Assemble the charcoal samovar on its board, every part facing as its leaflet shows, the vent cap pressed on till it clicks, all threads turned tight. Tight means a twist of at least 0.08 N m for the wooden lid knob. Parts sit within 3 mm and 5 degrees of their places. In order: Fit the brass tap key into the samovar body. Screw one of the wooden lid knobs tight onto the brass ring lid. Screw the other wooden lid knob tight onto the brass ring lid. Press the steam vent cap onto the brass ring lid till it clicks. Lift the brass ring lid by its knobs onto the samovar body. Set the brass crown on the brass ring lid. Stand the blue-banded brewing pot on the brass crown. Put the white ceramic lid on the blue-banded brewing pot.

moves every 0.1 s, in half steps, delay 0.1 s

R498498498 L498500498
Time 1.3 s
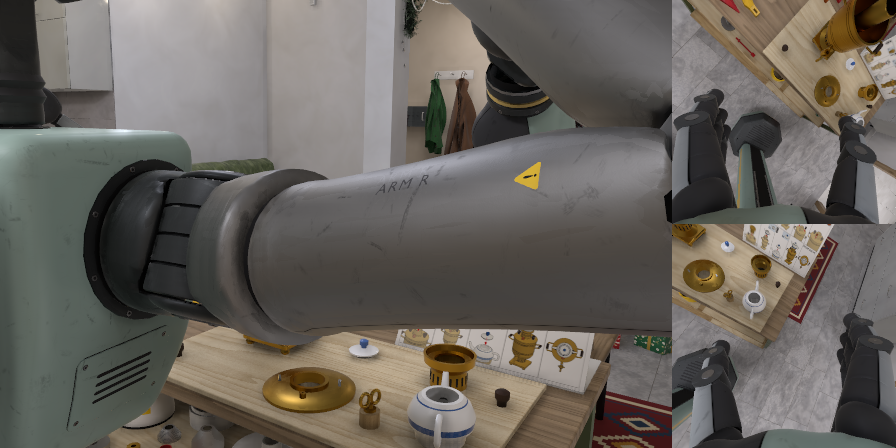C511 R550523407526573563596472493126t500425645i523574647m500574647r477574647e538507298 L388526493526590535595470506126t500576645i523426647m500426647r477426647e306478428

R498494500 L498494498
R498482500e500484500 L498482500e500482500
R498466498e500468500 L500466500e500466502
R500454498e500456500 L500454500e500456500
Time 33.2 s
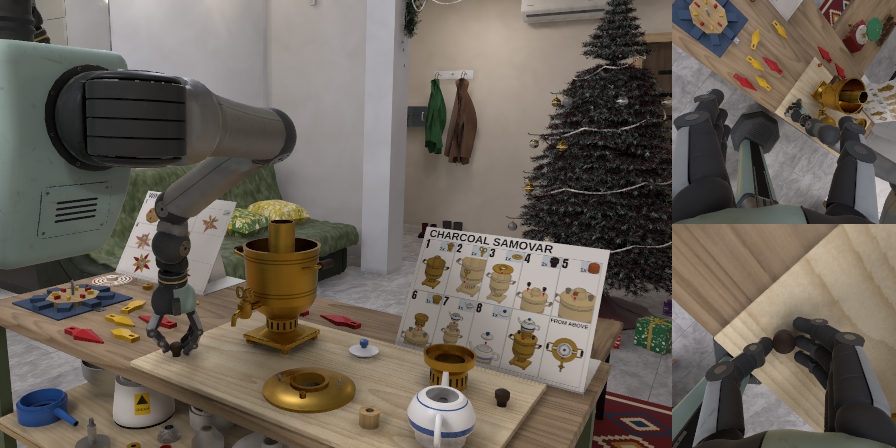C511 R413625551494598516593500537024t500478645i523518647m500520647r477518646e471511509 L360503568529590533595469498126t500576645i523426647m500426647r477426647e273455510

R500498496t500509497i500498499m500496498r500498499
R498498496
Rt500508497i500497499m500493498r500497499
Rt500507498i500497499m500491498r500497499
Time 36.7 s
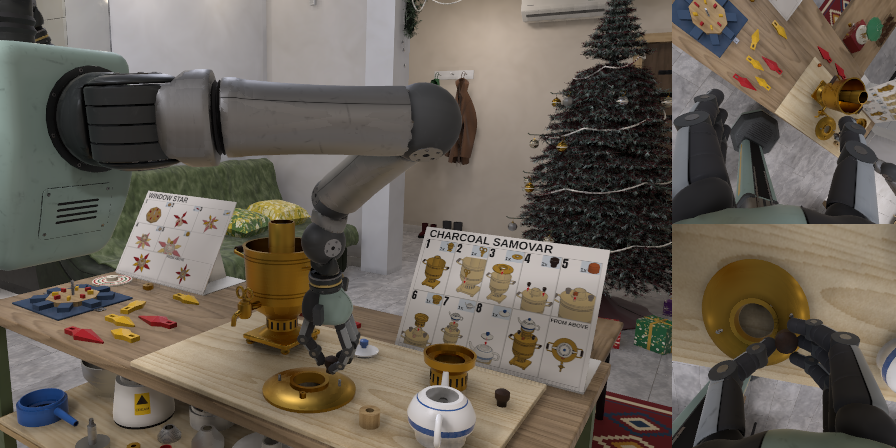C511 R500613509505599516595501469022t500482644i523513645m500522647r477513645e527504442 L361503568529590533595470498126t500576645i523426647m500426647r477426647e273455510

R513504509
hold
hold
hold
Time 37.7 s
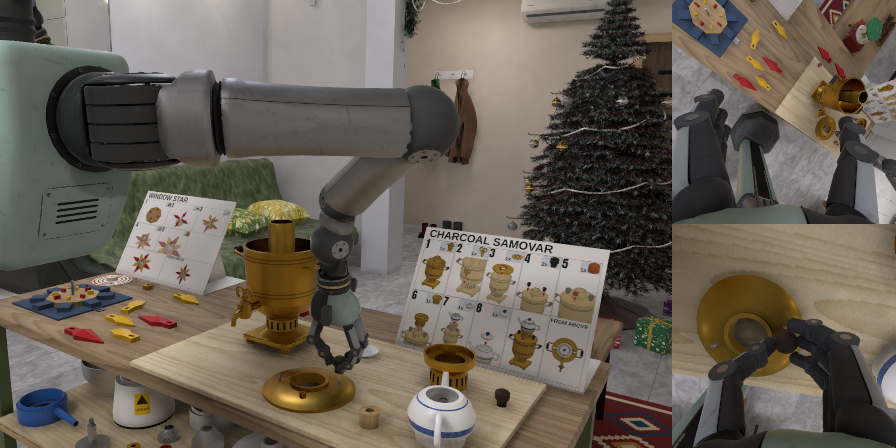C511 R502614511505599516595500469022t500482644i523513645m500522647r477513645e527504443 L361503568529590533595470498126t500576645i523426647m500426647r477426647e273455510

hold
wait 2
R500498498500502500500
hold
hold
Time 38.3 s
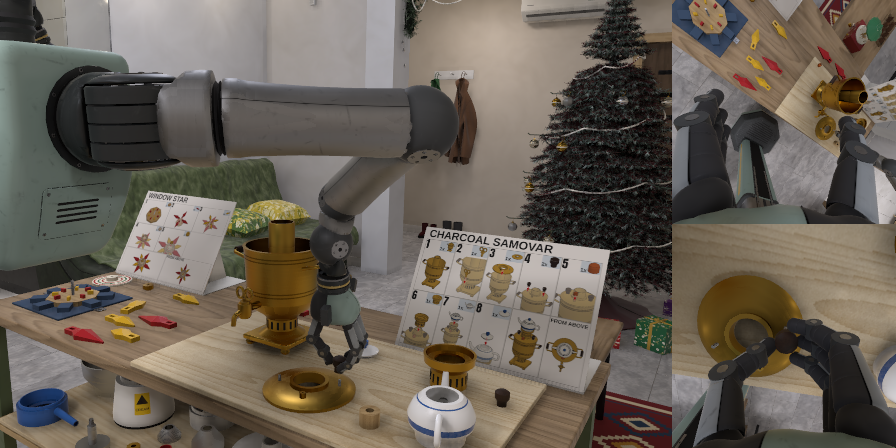C511 R502614511505599516595500468022t500482644i523513645m500522647r477513645e527504443 L361503568529590533595470498126t500576645i523426647m500426647r477426647e273455510

hold
R500500500
R500502502
R500504502
R500506502502500498500
R500510500
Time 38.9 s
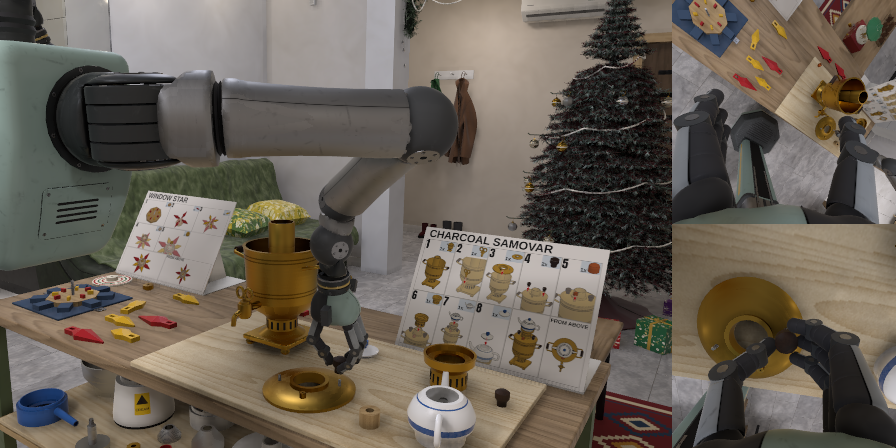C511 R502615512505599516595500468022t500482644i523513645m500522647r477513645e527504444 L361503568529590533595470498126t500576645i523426647m500426647r477426647e273455510

R498516500
R500518500
R500516498
R500514498e497502510
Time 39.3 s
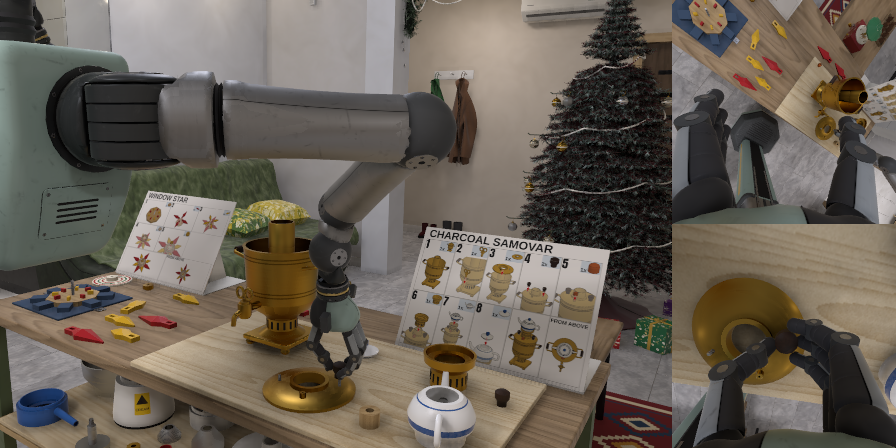C511 R502618512506598517595500468022t500482644i523513645m500522647r477513645e527506445 L361503568529590533595470498126t500576645i523426647m500426647r477426647e273455510

R498512496
R500508498
R500504498t500506498i500498499
hold
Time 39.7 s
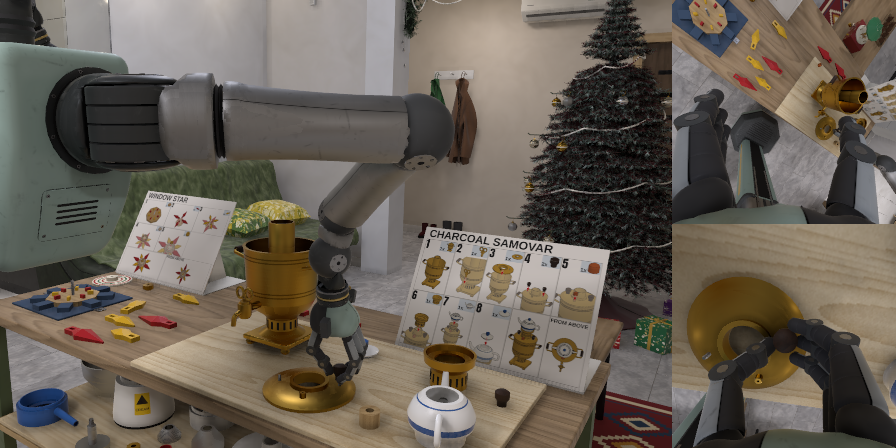C511 R502620512506598517595500468020t500482644i523513645m500521647r477513645e527507446 L360503568529590533595470498126t500576645i523426647m500426647r477426647e273455510

hold
hold
hold
R498500498500498500500
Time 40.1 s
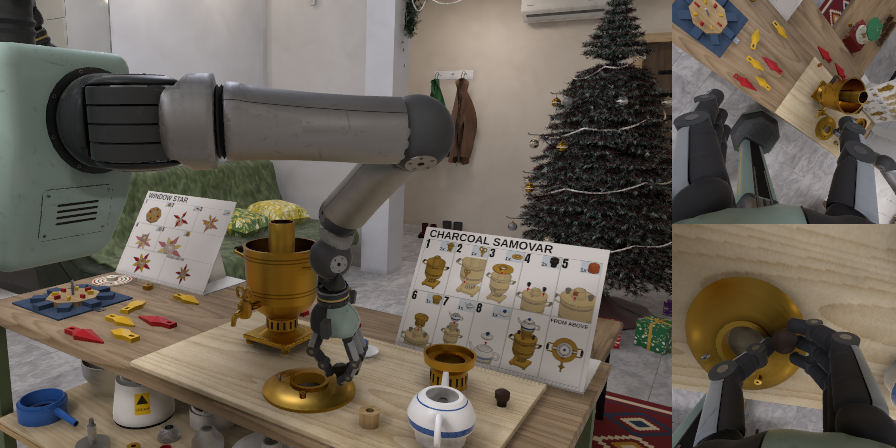C511 R502621512506598517595500468018t500483644i523513645m500518646r477513645e527507446 L361503568529590533595470498126t500576645i523426647m500426647r477426647e273455510

hold
hold
Rt500505499m500493498
Rt500502500i500499500m500498499
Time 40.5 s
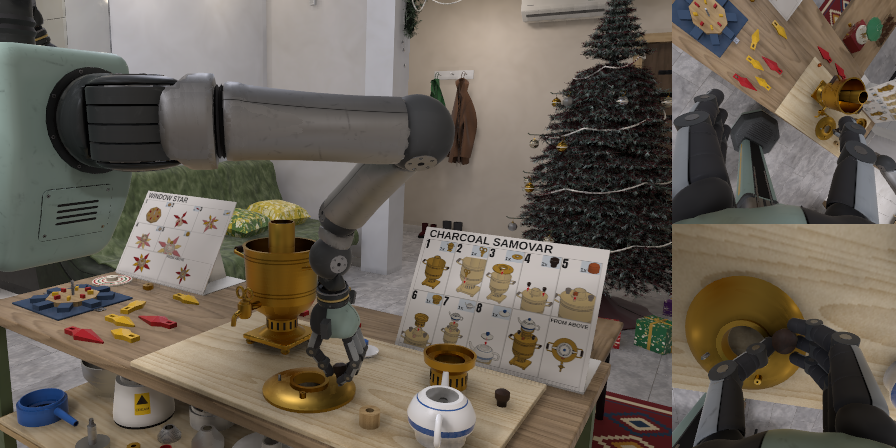C511 R502621512506598517595500468018t500483644i523513645m500519646r477513645e527507446 L361503568529590533595470498126t500576645i523426647m500426647r477426647e273455510

R500500498t500499500i500501500m500501500
Rr500501500
Rt500499500i500501500m500501500r500502500
R500498498498502500500t500499500i500502500m500501500
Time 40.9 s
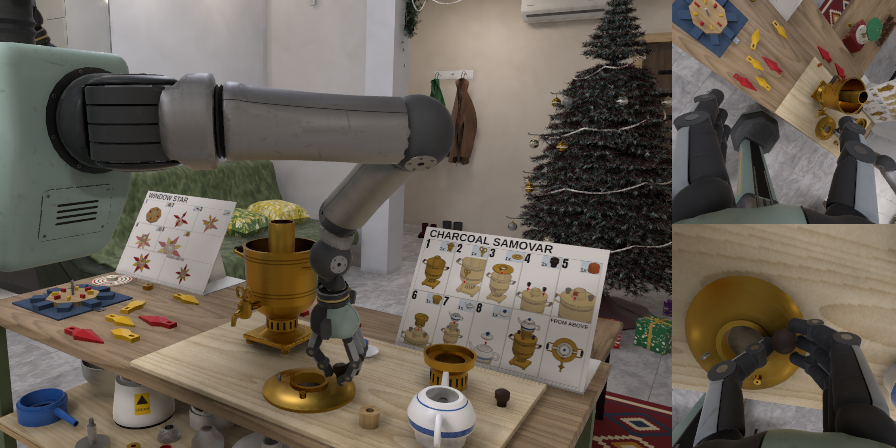C511 R502621512506598517595500468021t500481644i523514645m500520646r477513645e527507446 L361503568529590533595470498126t500576645i523426647m500426647r477426647e273455510

R500498498494502501500t500497500i500504500m500503500r500504500
R502498500490500505500t500493500i500509501m500506500r500509501
R504498502481500508500t500493500i500509501r500509501
R504496502475500508500i500507501m500503500r500508501
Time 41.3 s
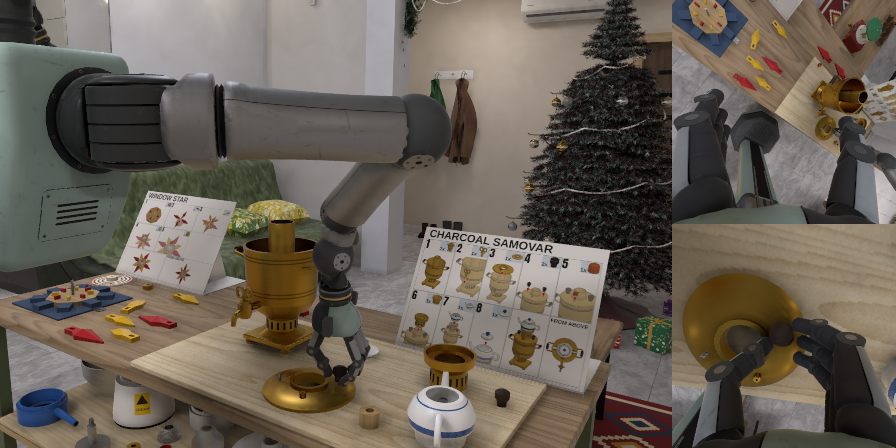C511 R502621512503599511595500468029t500477645i523520645m500524647r477519645e526507448 L361503567529590533595470498126t500576645i523426647m500426647r477426647e273455510

R502496500482500504500i500504501
Rr500503501
R500498498
hold
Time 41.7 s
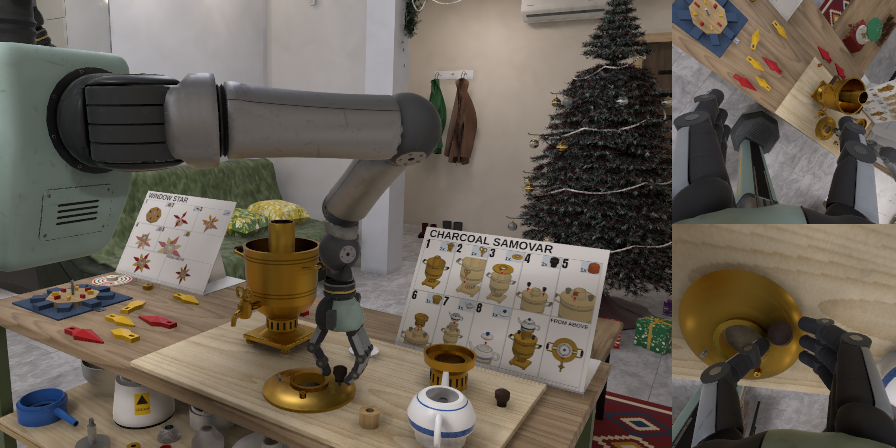C511 R502621512500600500595500468034t500473645i523525646m500526647r477525646e524506455 L361503568529590533595470498126t500576645i523426647m500426647r477426647e273455510

hold
hold
hold
R500498498500502500500
